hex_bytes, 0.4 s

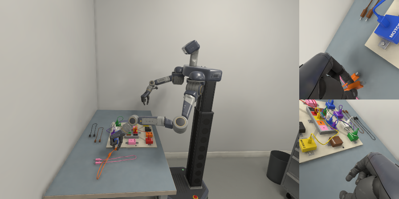R -12 520 1664, 9 99 -11, -75 0 -66, 11, tips 15 28 124, 15 65 126, 6 44 74, -10 41 66, -22 39 59. L -197 629 963, -3 97 -24, 99 -1 -15, 1, tips 15 -34 124, 16 -54 125, 6 -44 66, -10 -40 58, -21 -40 53. Base. Camera 1485, 1 27 96, 100 -5 0

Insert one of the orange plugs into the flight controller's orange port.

7F5802804800800800E20800800800800800800800800800800800800800800800A4C84674F6FA3745CCFFF8008008008008008008007FF7F47FB7F57F27FA7F37F3800800800
